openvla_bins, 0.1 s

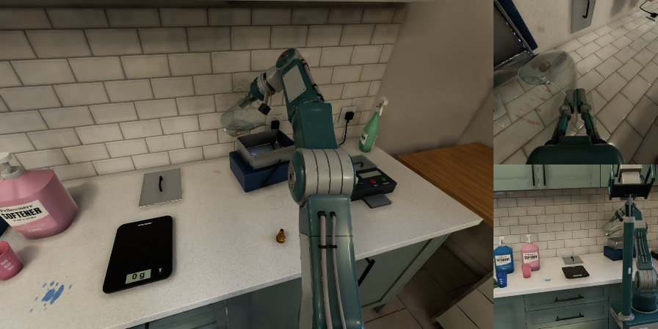R -16 -202 716, -69 33 64, -72 -31 -62, 3. Base. Camera 1499, 0 -81 -59

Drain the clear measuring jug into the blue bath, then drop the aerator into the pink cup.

128 127 131 130 125 132 0 128 128 128
